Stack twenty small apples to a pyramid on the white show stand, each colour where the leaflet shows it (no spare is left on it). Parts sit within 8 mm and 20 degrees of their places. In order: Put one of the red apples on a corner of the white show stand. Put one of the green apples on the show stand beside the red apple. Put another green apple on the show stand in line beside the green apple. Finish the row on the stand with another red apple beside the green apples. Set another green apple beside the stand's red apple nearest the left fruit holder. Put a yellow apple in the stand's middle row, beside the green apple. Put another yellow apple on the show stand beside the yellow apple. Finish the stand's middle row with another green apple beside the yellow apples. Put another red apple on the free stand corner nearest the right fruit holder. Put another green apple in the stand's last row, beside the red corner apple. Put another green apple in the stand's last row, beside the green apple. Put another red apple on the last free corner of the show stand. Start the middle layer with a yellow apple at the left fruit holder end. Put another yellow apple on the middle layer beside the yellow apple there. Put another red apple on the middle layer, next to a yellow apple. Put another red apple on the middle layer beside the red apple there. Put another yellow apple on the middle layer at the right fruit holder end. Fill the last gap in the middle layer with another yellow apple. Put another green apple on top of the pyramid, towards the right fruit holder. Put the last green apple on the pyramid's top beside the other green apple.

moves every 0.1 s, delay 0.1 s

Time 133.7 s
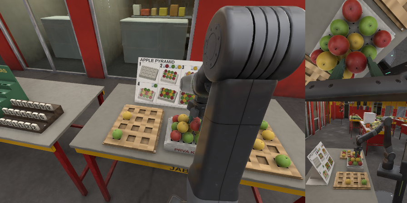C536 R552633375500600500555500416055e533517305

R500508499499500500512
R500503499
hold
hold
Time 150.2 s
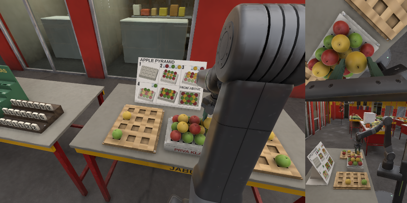C536 R567624372500600500555500416055e536515300

R500523500501500500497
R500525500
R500520499
R500514499
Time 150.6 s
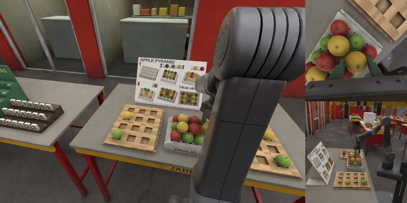C536 R567633372500600500555500416055e537517306

R500508499500500500512
hold
hold
R500500500
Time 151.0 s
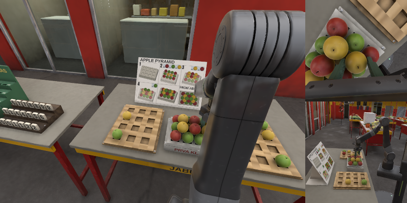C536 R567636372500600500555500416055e538518307

hold
R500500499
R500498499
R501488499
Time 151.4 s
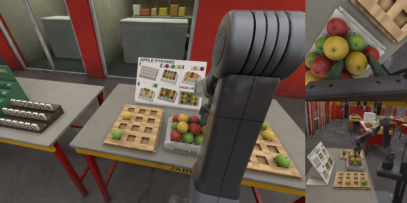C536 R567636372500600500555500416067e538518307

R503476498
R512468494
R523467490
R536476487
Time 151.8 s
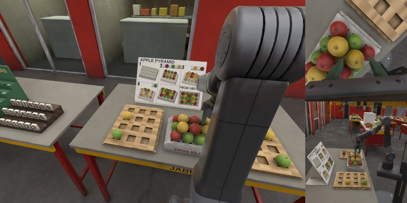C536 R571625371500600500555500416067e538515299

R545488484
R549497483
R549502482500500500500
R549506482
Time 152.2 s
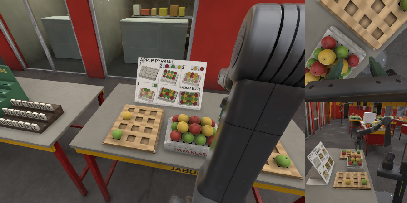C536 R590621364500600501555501416067e544516299

R548509483
R548511483
R548513483
R547514483
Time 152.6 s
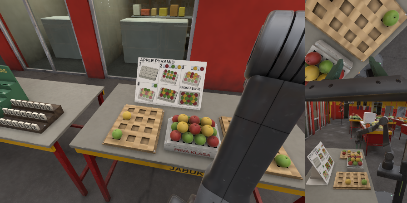C536 R612625356499600501555501416067e554519304

R546515483
R546517483
R545519484
R542520485
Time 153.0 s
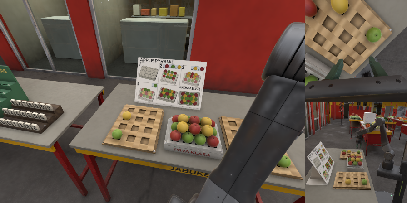C536 R633632349499600501555501416067e568524309

R537521487
R527521490
R516518493
R507510496
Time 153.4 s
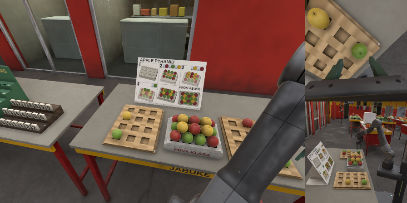C536 R647642344499600501555501416067e579531311

R501502499
hold
hold
hold
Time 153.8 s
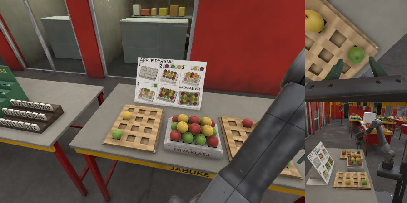C536 R648643343500600500555500416067e579531312

hold
R498499500
R497498500
hold
R498499500
hold
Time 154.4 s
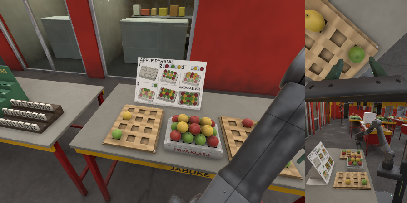C536 R648643343500600500555500416067e579531312

hold
R499511499
R500523499
R500525499
R499520499500499500500
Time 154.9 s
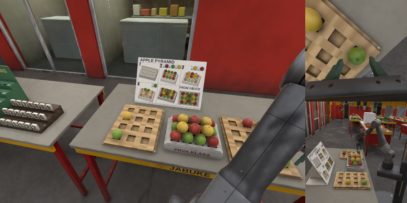C536 R648650343500600500555500416067e582534314

R499513499
R499508499
hold
R499500500
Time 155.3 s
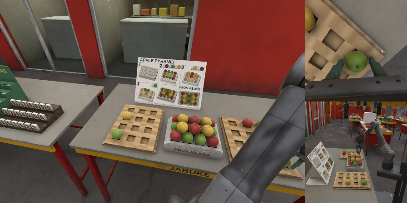C536 R648656343500600500556500417067e584535315

R499499500500500500485
hold
hold
hold
hold
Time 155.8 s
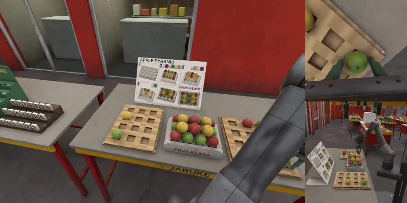C536 R648656343499600500556500417057e584535315

hold
R499497500
R497487501500500499497
R492475502500500499497
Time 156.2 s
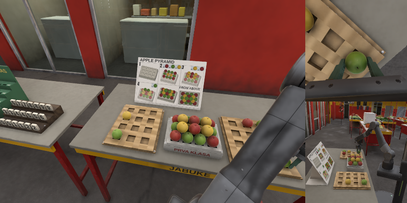C536 R648655343500600500556500417055e583534315

R480468507500500500497
R468467513500500500497
R460469517500500500497
R456472518500500500497
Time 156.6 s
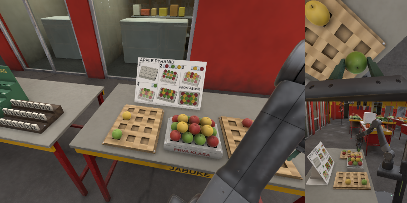C536 R638641348500600500556500417055e570526311

R454475518500500500497
R453478519500500501497
R452479520500500501497
R451480520500500500497
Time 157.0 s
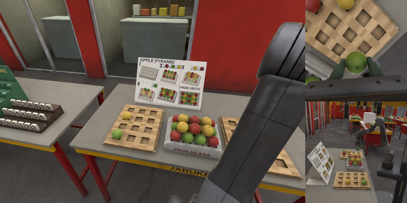C536 R618631356500600500556500417055e556520307

R451481519500500500497
R451482519500500501497
R452482520500500501497
R452483520
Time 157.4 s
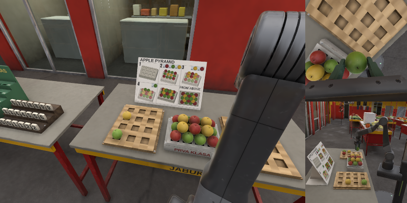C536 R596623365500600500556499417055e545517303

R451484521
R451486521
R453487520
R456490518
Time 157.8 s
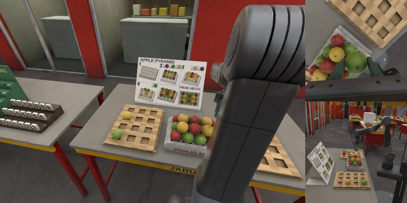C536 R575616374500600499556499417055e537516300

R464495515501500501497
R475499511501500501497
R487501506
R496500501500500500500
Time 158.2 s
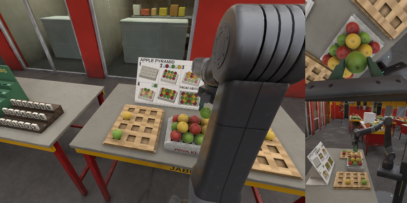C536 R561614380500600500555500417055e535516301

hold
hold
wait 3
R500500499500500500497
R501500499500500500497
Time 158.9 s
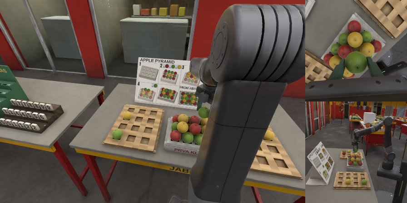C536 R561615380500600500555500417055e535516301

R502500499500500500497
hold
R500499499
hold
R500499499500500500497
R500499499500500500497
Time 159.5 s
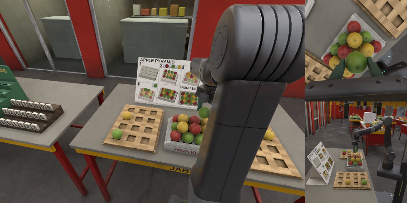C536 R561615380500600500555500417055e535516301

hold
R500499499500500500497
hold
R500502500
R500512500
R500522500
R500524500501501500500
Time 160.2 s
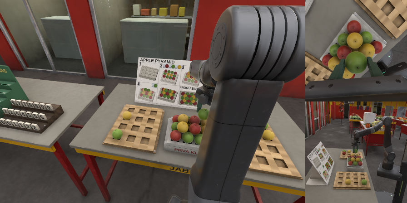C536 R561620381500600499555499417055e535516304

R500521499
R500514499
R500508500500500500512
R500503499
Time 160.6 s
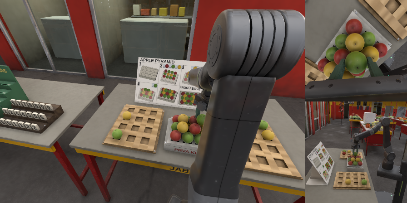C536 R561627381500600500555500416055e535518308

hold
R500500499
hold
hold
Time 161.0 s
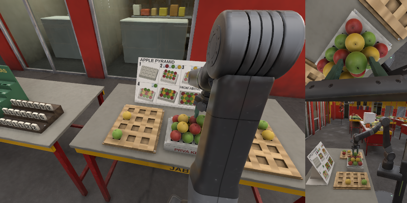C536 R561627381500600500555500416067e536518308

R500497499
R499487499
R496476499
R483470499
R469470500500500499500
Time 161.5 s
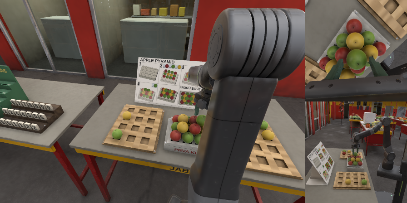C536 R559620381500600500555500416067e534516302

R457480501500500498500
R451492501499500498500
R448499501499500498500
R448503501500500498500
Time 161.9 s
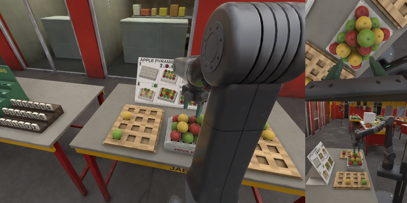C536 R540613382503600499555498416067e529515299

R448507501499500498500
R449509501499500498500
R449511502500500498500
R449512501500500498500
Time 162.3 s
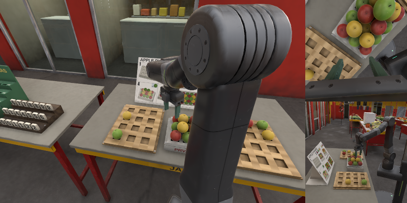C536 R517616382508600498554494416067e522516302

R449512501499500498500
R450513501499500497500
R451515501499500497500
R451515501499500498500
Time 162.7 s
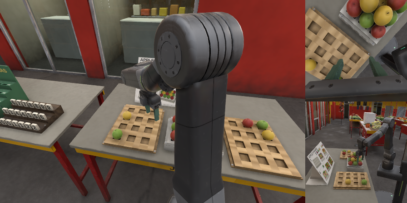C536 R494622383513599497554490416067e511520309

R451516501499500498500
R451517501499500498500
R452518501500500498500
R453519501500500498500
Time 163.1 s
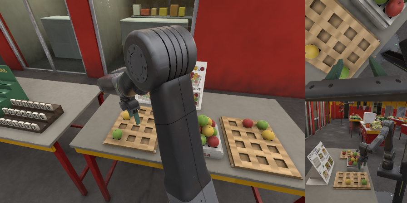C536 R472630384517598495553487416067e497527316

R455521501
R459522500499499499500
R470521500
R482518500500500500500
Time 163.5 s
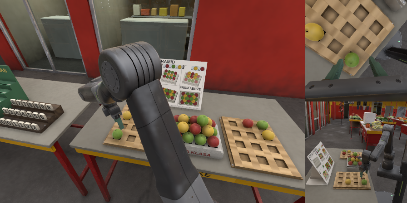C536 R453639384520598494554484417067e484535321

R493510500
hold
hold
hold
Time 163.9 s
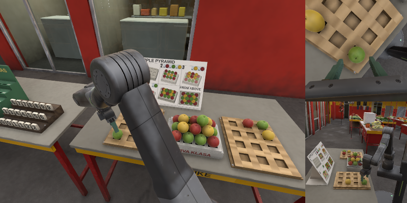C536 R449643384520598495553484417067e482537322

hold
R503511498
R505523497
R506525497
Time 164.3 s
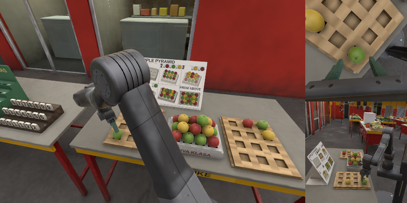C536 R450647384520598494553484417067e481538324

R505520498
R504514498
R503508499
R502503500
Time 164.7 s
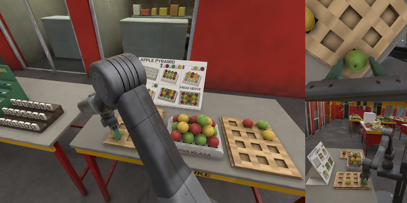C536 R452655383520598494553484417067e480540325

hold
hold
R500499499500500500485
hold
hold
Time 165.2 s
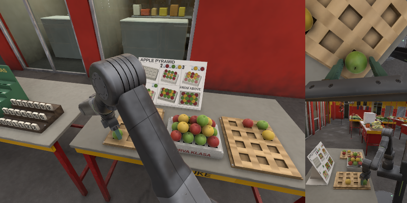C536 R452655383520598494553484417067e480540325

hold
hold
hold
R501497500500500500497
R502488500500500500497
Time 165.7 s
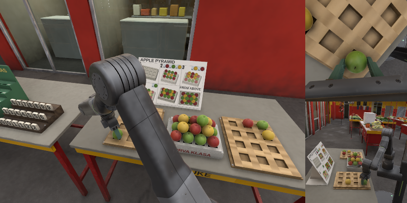C536 R452655383520598494553484417055e480540325

R506477500500500500497
R517469500500500501500
R529467500
R538469500501500502497
